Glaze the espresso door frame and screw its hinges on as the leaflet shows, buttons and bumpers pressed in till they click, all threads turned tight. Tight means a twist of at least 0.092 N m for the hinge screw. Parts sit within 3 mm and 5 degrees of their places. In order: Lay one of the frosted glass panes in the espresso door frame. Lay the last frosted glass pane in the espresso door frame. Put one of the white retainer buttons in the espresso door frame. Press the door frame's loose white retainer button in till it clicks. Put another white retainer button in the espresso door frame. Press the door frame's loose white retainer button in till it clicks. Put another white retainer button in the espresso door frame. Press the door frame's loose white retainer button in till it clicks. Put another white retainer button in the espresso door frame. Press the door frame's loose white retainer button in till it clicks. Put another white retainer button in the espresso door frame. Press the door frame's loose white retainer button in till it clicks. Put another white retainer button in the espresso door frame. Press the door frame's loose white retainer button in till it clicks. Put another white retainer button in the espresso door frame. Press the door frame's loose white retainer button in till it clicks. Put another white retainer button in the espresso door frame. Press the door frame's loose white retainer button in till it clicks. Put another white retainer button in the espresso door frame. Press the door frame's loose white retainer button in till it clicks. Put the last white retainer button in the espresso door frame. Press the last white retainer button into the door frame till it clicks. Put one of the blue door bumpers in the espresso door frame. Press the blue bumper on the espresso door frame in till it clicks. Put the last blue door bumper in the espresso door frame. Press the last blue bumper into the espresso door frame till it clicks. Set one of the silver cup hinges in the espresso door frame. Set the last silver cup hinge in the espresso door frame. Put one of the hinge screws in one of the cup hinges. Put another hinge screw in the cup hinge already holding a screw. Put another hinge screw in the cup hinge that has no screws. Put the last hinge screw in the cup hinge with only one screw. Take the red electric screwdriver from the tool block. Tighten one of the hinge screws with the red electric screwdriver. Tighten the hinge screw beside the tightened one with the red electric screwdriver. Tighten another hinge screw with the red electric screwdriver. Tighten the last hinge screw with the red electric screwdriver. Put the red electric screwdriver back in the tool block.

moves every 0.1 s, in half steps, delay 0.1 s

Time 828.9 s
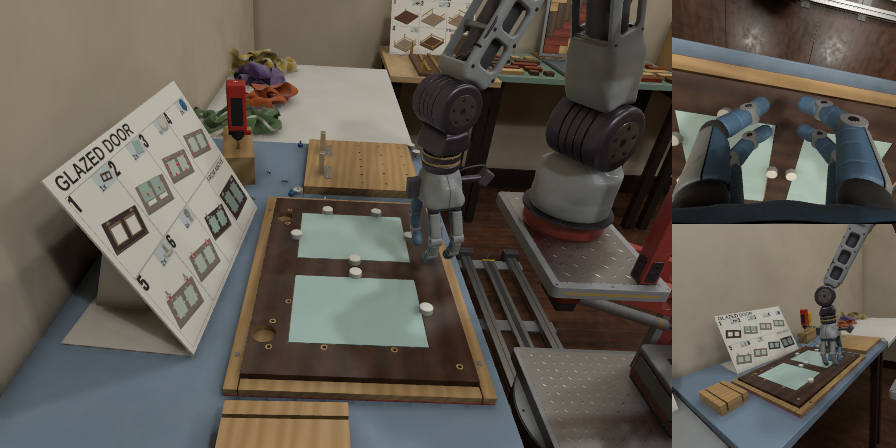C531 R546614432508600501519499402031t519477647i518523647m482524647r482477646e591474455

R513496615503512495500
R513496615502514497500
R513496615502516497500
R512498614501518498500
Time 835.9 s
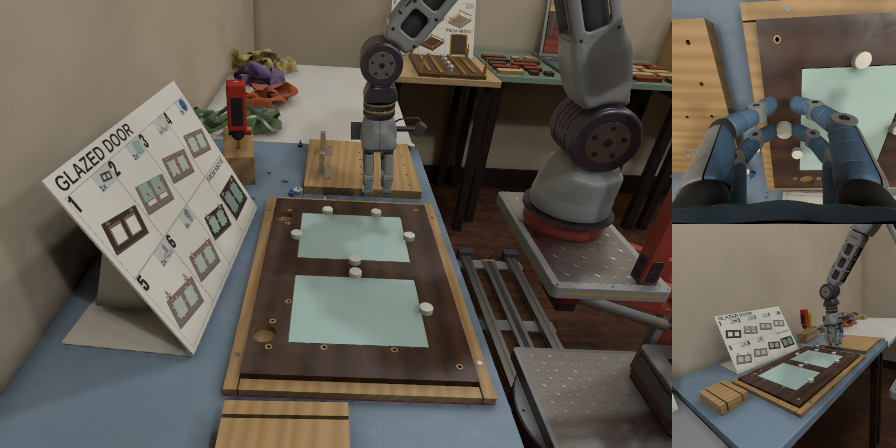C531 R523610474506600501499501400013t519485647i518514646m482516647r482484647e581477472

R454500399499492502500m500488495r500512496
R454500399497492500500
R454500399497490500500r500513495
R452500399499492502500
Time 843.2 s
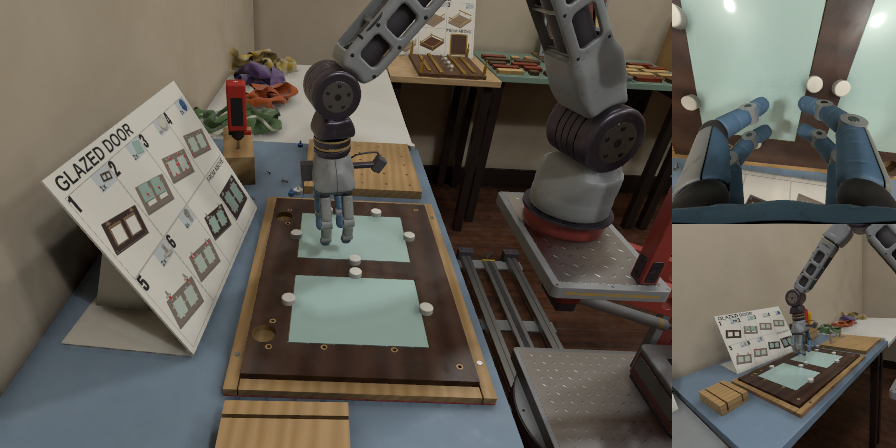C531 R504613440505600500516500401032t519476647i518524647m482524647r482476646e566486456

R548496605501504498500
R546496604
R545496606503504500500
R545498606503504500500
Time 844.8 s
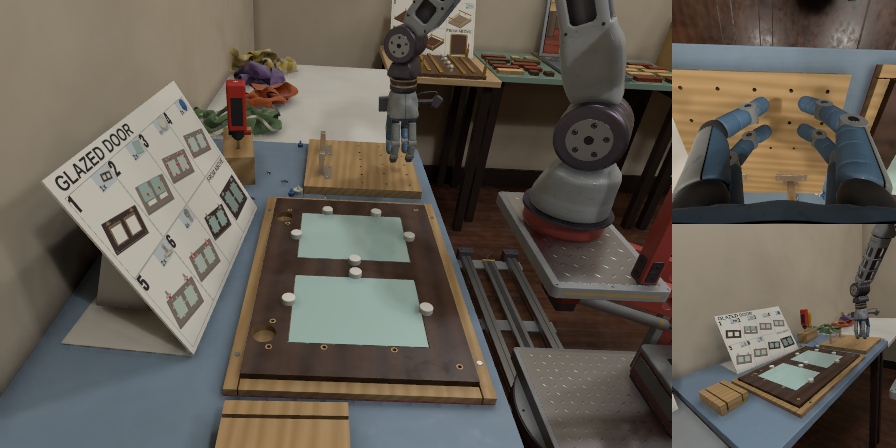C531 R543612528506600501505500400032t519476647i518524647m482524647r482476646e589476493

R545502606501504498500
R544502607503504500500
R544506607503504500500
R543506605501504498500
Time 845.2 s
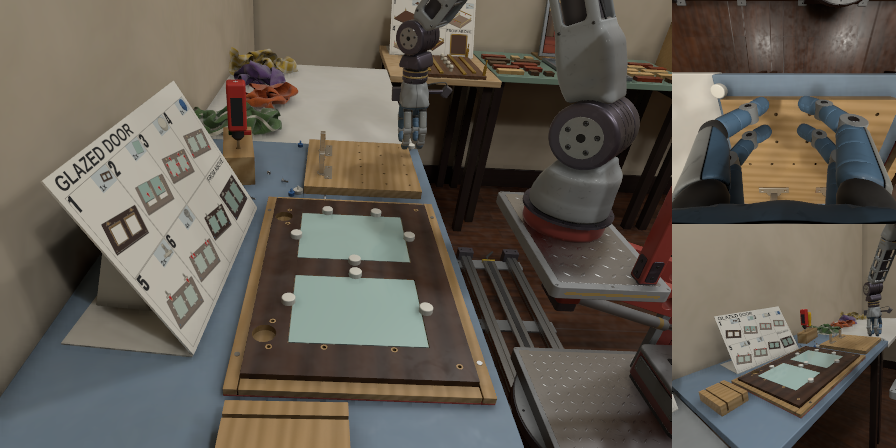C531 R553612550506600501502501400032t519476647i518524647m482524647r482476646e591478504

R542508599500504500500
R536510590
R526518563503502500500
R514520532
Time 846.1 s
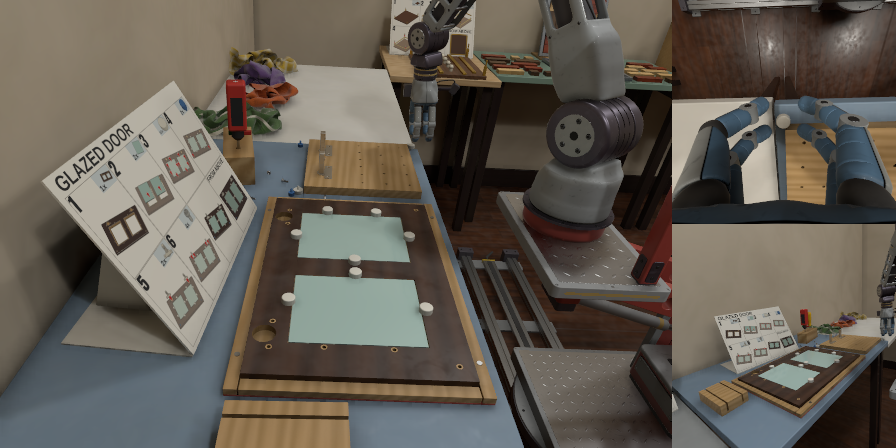C531 R563617572507600501500501400032t519476647i518524647m482524647r482476646e593484519

R497508500
R493518503
R493528503
R497532500
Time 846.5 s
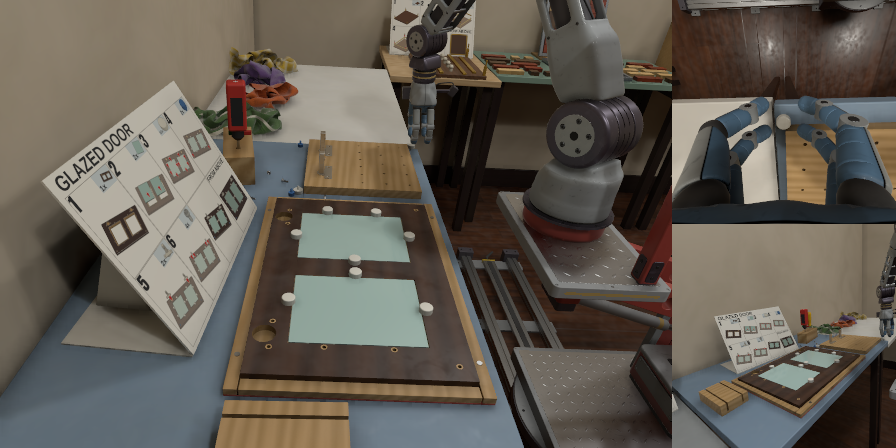C531 R562619572507600501500501400032t519476647i518524647m482524647r482476646e592485520

R500530500
R500520500
R500510500
hold
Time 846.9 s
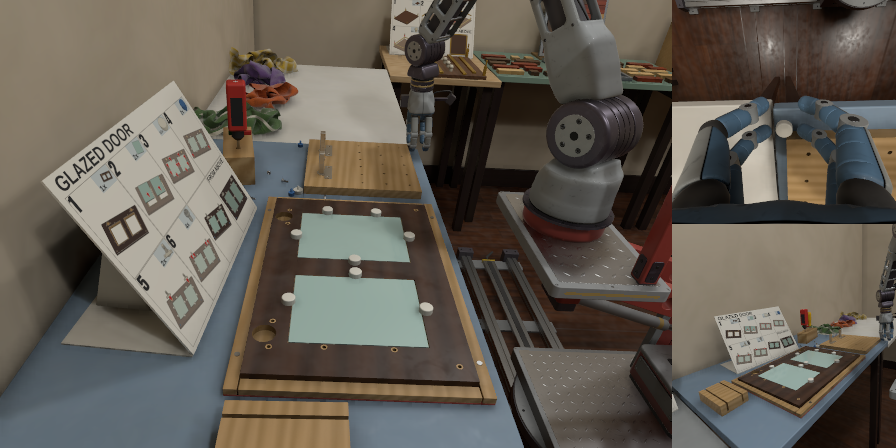C531 R562624572507600501500501400032t519476647i518524647m482524647r482476646e590487523

hold
Rt500502500i500498500m500497500r500501500
Rt500506500i500495500m500494500r500505500
Ri500495500
Rt500506500i500495500m500494500r500505500
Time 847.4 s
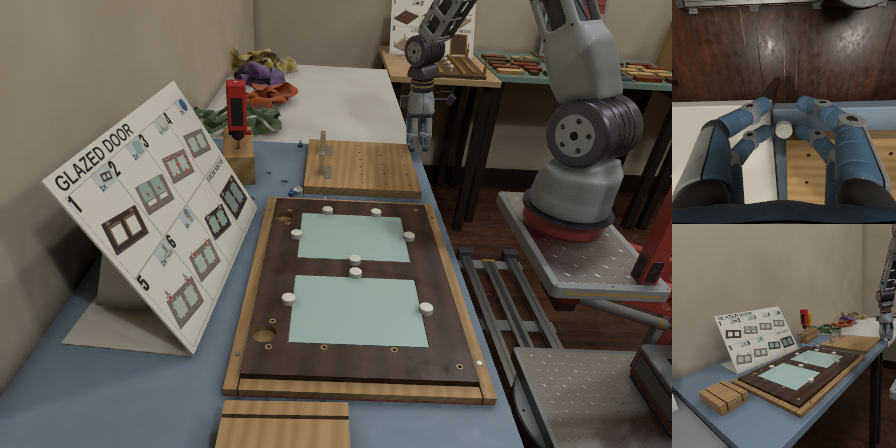C531 R562624572507600501500501400026t519480647i518521647m482520647r482479647e590487523

Rt500505500i500495500m500495500r500505500
Rt500501500i500498500m500498500r500502500
Rt500503498i500495498m500494497r500505498
Rt500501500i500498500m500498499r500504500
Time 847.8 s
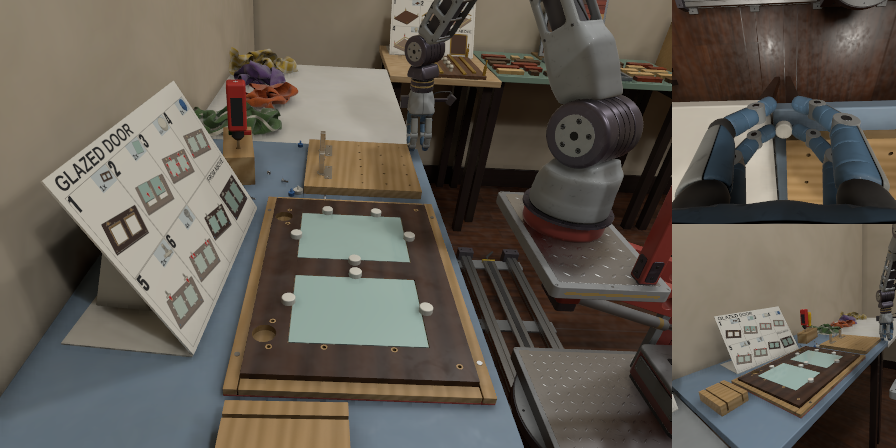C531 R562624572507600501500501400016t519484647i518517647m482517647r482482647e590487523

Rm500498499r500504500
Rm500498500r500505500
Rm500497500
Rr500505499
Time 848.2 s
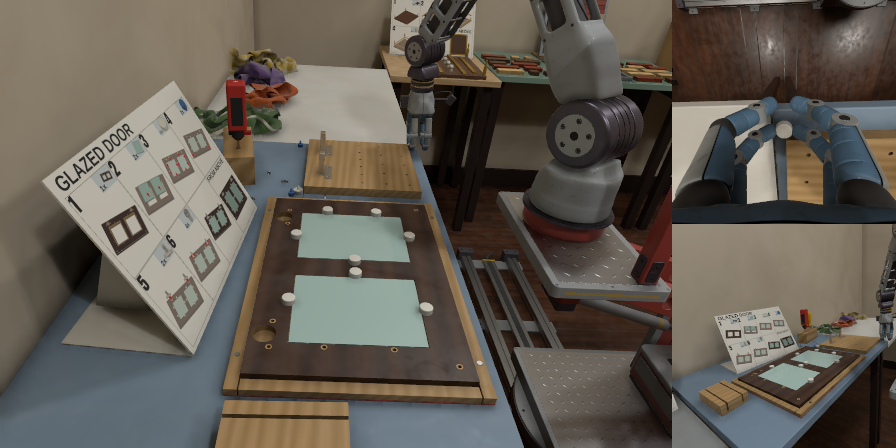C531 R562624572507600501500501400013t519486647i518515647m482517647r482483647e590487523

Rm500495499r500505499
R500500500
R500488500m500494498r500506498
R500472500
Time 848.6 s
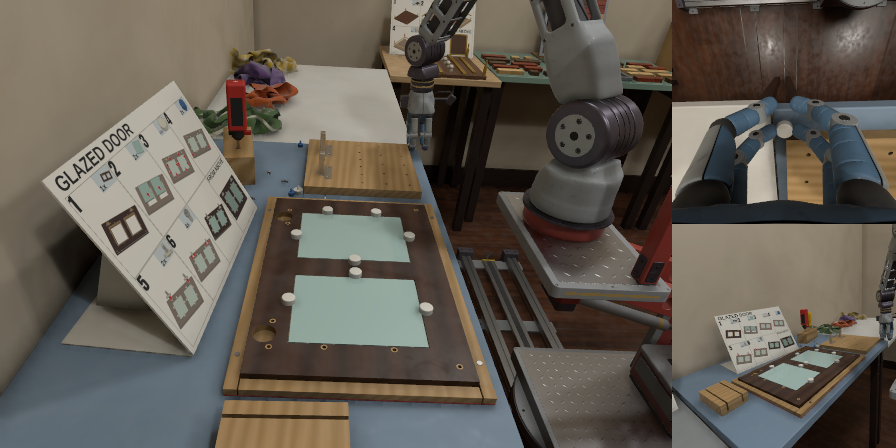C531 R562624572507600501500501400013t519486647i518515647m482517648r482484648e590487523

R497460483500498500500m500494498
R493458461500496500500m500493498
R488464430498494499500r500507498
R486474406498492499500m500492497r500507497
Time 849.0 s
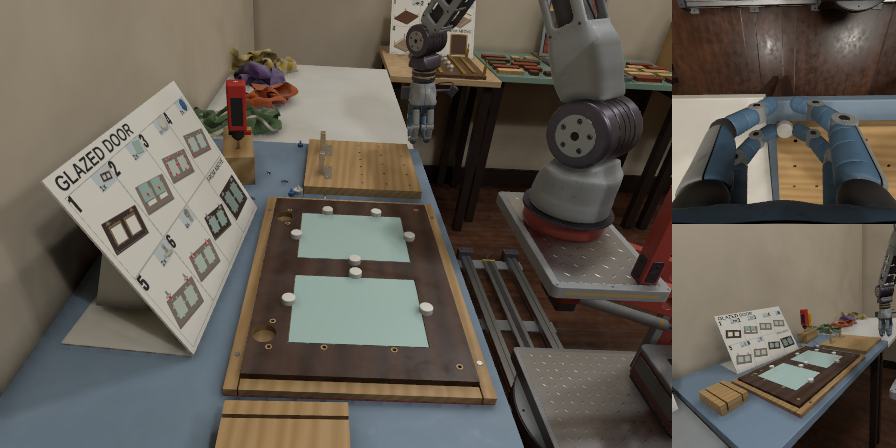C531 R561616567506600502501501400013t519486647i518515647m482517647r482484647e592483517

R482482391500490500500
R483486387499488502500
R483488387497488500500m500492497r500508497
R483490387497490500500m500491497
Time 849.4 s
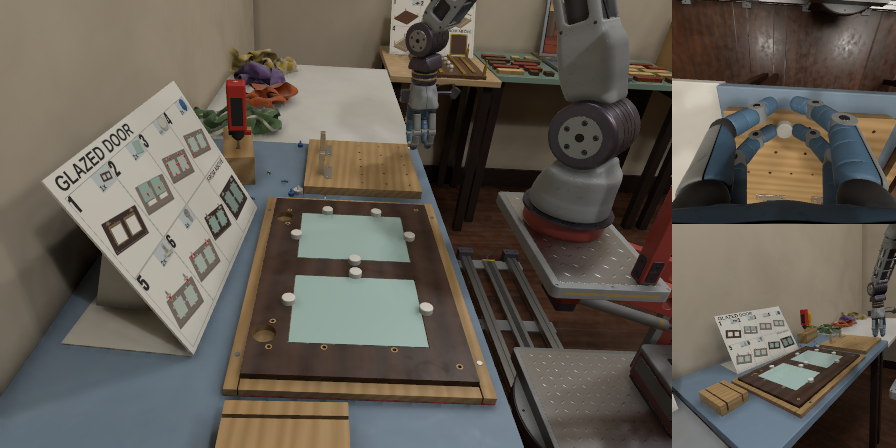C531 R557613545506600502509501400013t519486647i518515647m482516647r482484647e594477503

R481492386500490500500
R481492386500490500500
R481492388497490500500r500509497
R481492388497490500500m500490497
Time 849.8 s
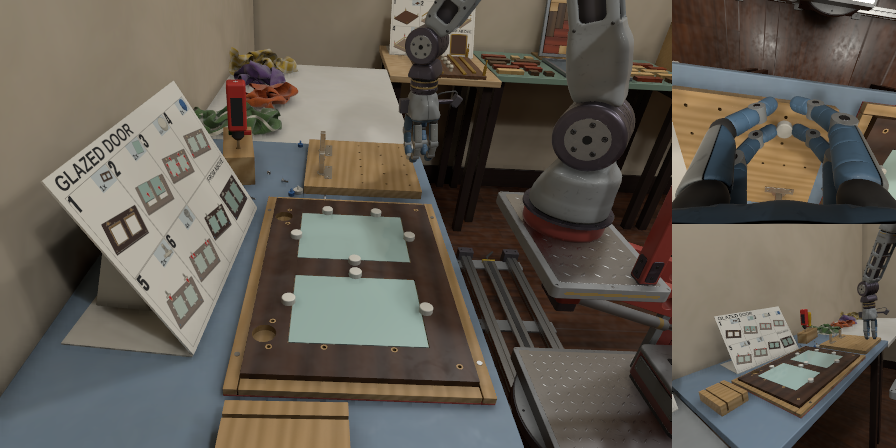C531 R553611521506600503516502401013t519486647i518515647m482516647r482484647e596473490

R481494388497490500500m500490496
R481494386497490500500r500510497
R480494387497490500500m500489496
R481494386497488500500
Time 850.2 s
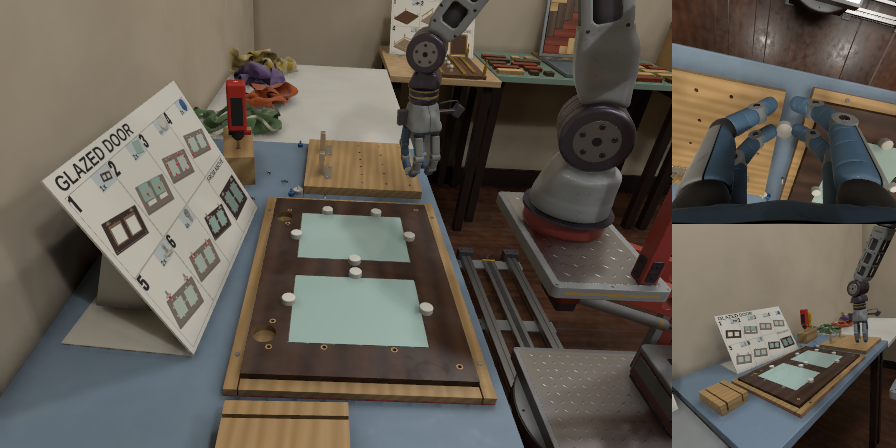C531 R549610498506600502523501403013t519486647i518515647m482516647r482484647e598471481

R481496388497488500500r500511496
R480496387497490500500
R480496387498490499500m500489496r500512496
R481496386498490499500
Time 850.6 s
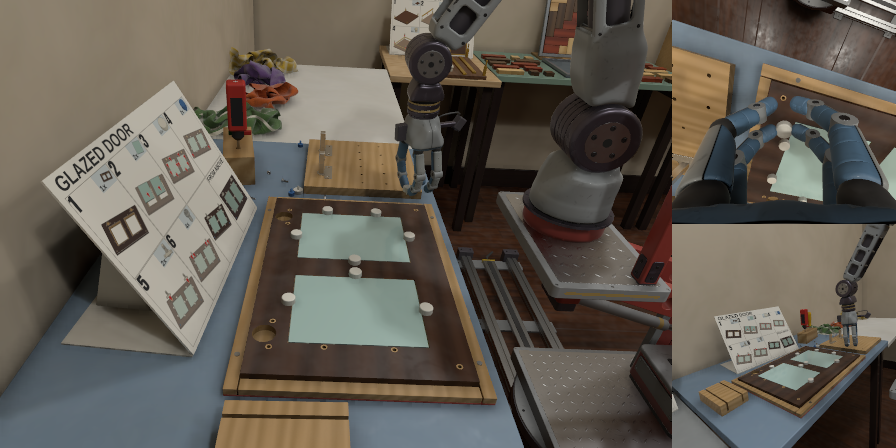C531 R544609474506600503531501405013t519486647i518515647m482516647r482484647e598471473

R478498386497490500500
R478498386497490500500m500488496
R478498386497490500500r500512495
R479498384497490500500r500513495
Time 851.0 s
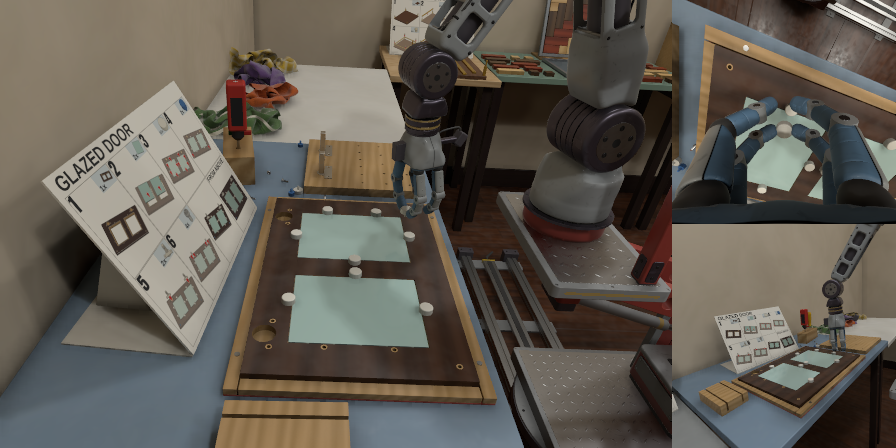C531 R541608451506600503538501407013t519486647i518515647m482516647r482484647e595472465

R478500386497490500500
R478500386498488499500m500487495
R478500386498488499500r500513495
R479502384497490500500
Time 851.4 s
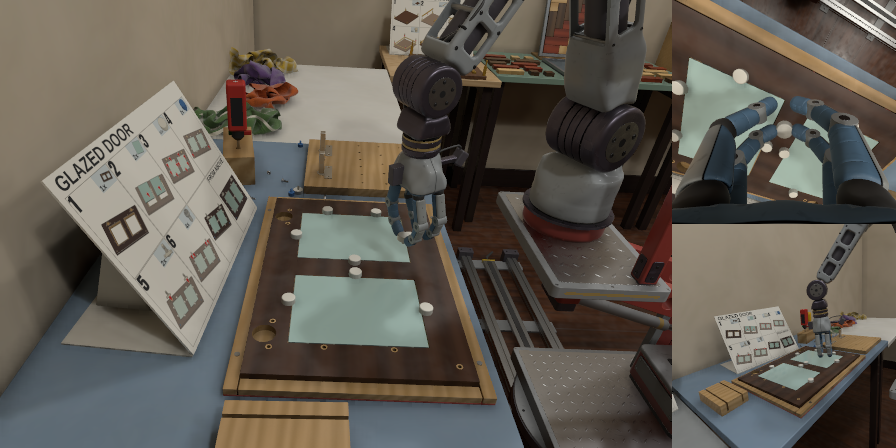C531 R536608427506600503545500411013t519486647i518515647m482516647r482484647e590475455

R479502384497490500500m500486495r500514495
R479504384499490502500
R481504386499490502500
R480506387498490499500
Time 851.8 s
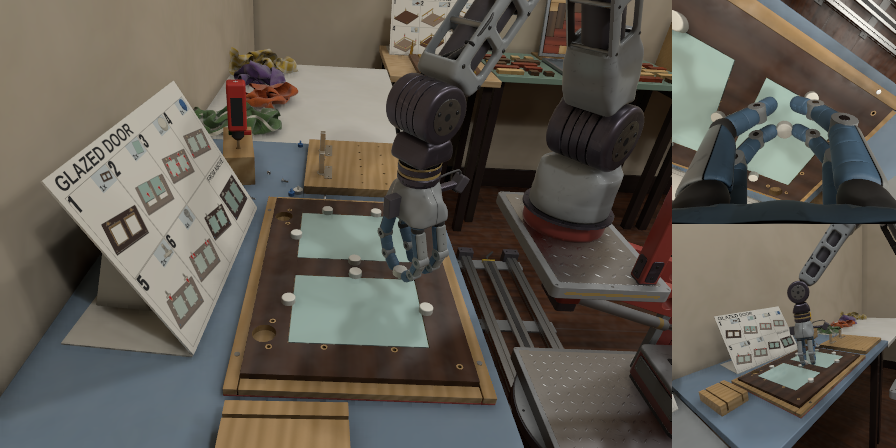C531 R532608404505600504552501414013t519486647i518515647m482516647r482484647e584479443

R481510393498490499500
R482516398497490500500m500485495
R487518425497492500500m500485494r500515494
R493524458
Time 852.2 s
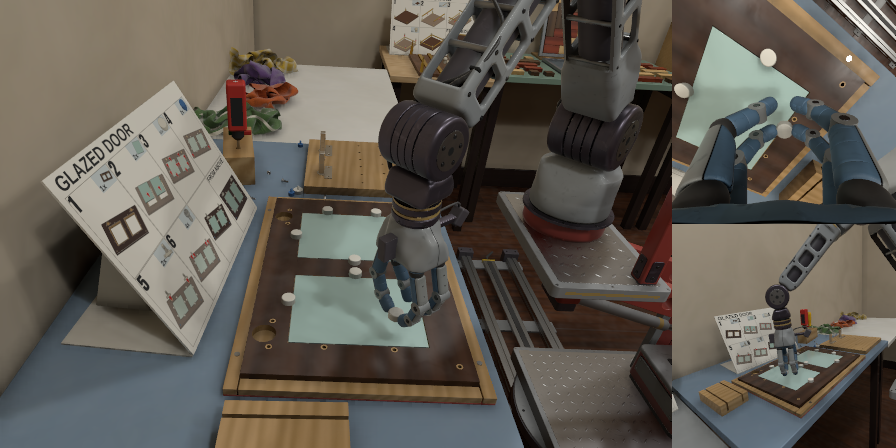C531 R528610382505600503558500418013t519486647i518515647m482516647r482484647e579487431

R498518486
R500510497m500485494
Rm500484494
Rr500516494
hold
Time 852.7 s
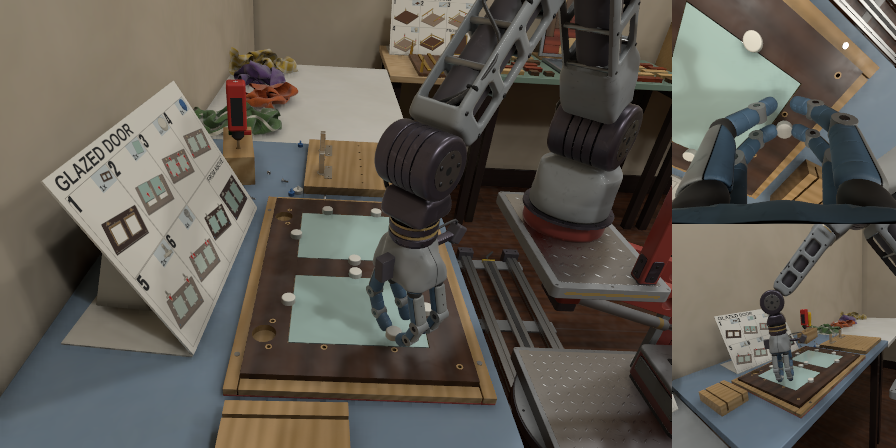C531 R528614379505600503558499419013t519486647i518515647m482516647r482484647e577490427

R503506502m500484493
R508516503
R508522503
R503522502m500484493r500517494
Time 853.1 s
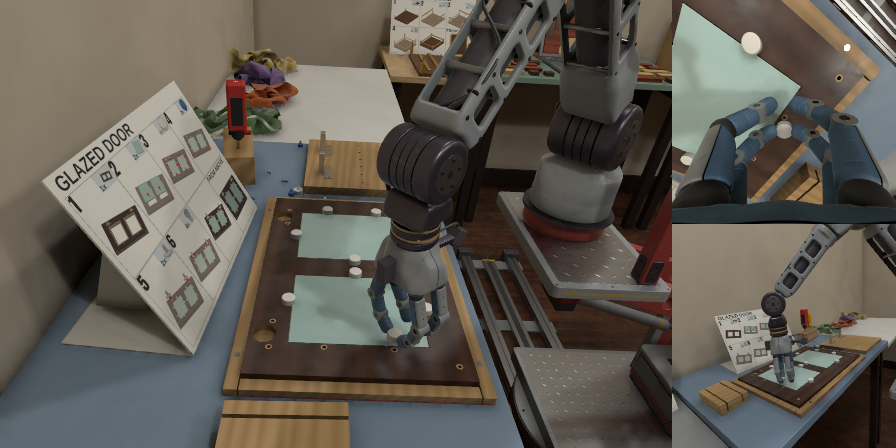C531 R529616379505600503558499419013t519486647i518515647m482515647r482484647e576490426

R502518501
R502512501m500483493r500517493
R500508500
R500506500r500518493
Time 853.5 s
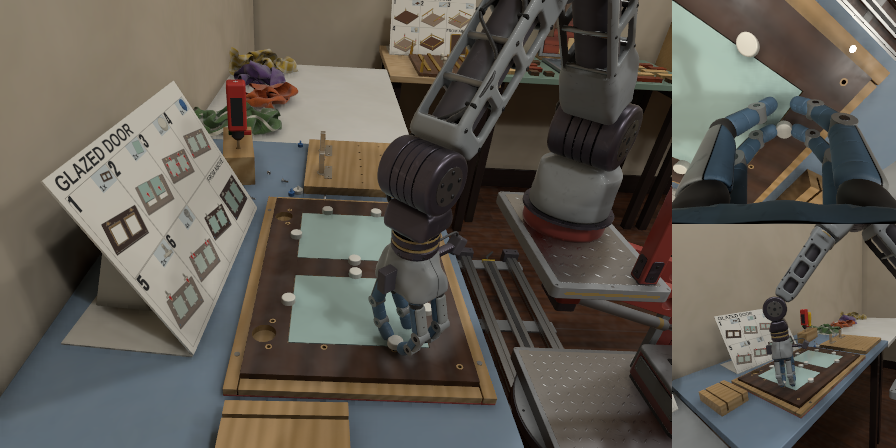C531 R529619379505600503558499419013t519486647i518515647m482515647r482484647e575491425

R500506500
R500506500
Rr500518492
hold
